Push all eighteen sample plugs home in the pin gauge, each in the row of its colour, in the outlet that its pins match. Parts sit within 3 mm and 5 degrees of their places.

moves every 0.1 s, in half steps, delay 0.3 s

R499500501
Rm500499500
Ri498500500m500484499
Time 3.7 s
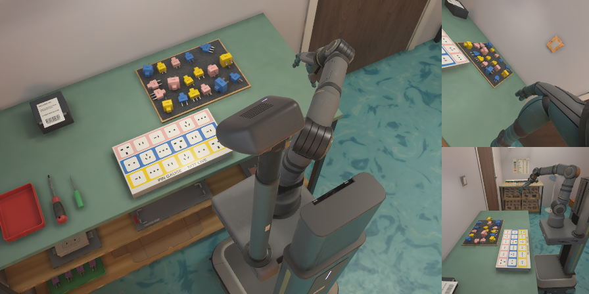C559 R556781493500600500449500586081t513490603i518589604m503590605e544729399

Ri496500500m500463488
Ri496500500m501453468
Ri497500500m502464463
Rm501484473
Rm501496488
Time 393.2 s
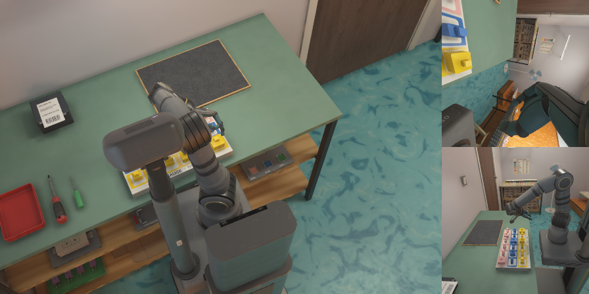C559 R483801448538563432588498548021t513516604i513563605m505536562e471729405

done
